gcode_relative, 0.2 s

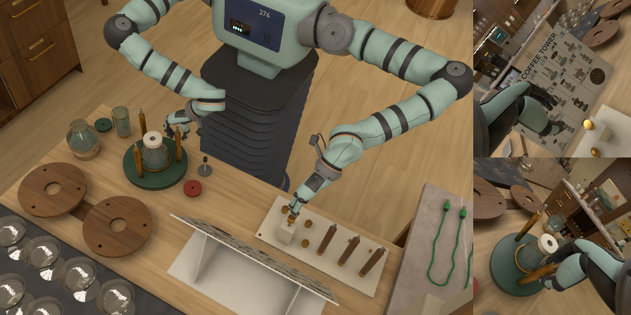R 358 -72 151, 0 0 -100, 27 -96 0, 23, tips 13 22 105, 18 57 106, 3 57 105. L 421 357 231, 0 0 -100, -98 21 0, 30, tips 10 -18 104, 17 -61 106, 3 -61 105. Base. Camera 1005 438 1115, -56 -26 -79, -51 85 8

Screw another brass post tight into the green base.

T1 G91 G1 X0.4 Y0.3 Z-0.2 A0.0 B0.0 C0.0 S21.4
T1 M100 (thumb) -0.1 2.3 0.0
T1 M100 (index) 0.0 -3.9 0.0
T1 M100 (middle) 0.0 -2.5 0.0
T2 G91 G1 X0.2 Y0.4 Z-0.2 A0.0 B0.0 C0.0 S30.1
